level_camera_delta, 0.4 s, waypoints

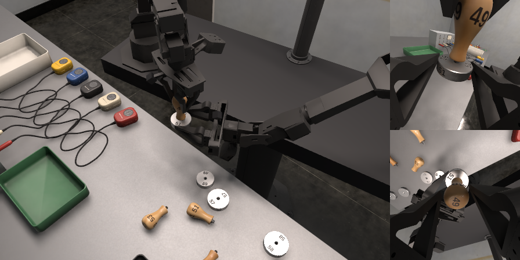R -37 520 522, 5 100 -3, -55 5 83, 45. L -35 583 523, -98 0 20, 20 -1 98, 50. Camera 756, 0 76 65, 100 1 0

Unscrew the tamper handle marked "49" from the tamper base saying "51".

R500492500504594496499 L500500500500500500490
